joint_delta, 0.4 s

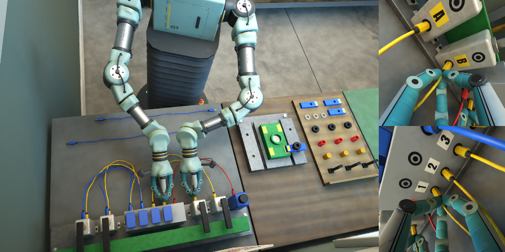R joints 77 5 -104 57 30 -40 -86, 770 37 45, 84 26 -48, -46 -14 -87, 0, tips 0 -7 143, 7 5 149, -7 4 149. L joints 74 18 -98 76 39 -86 -55, 734 152 44, 83 28 -48, 46 16 88, 0, tips 0 9 144, 6 -4 149, -5 -4 148. Torso joints 371. Base. Camera 978 19 1134, -44 6 -90, -13 98 13

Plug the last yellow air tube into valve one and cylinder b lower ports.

R494518510542480470524500t500500501i487492493m513493493 L494505504527499468519501t500500500i489508493m511507494 B501500500
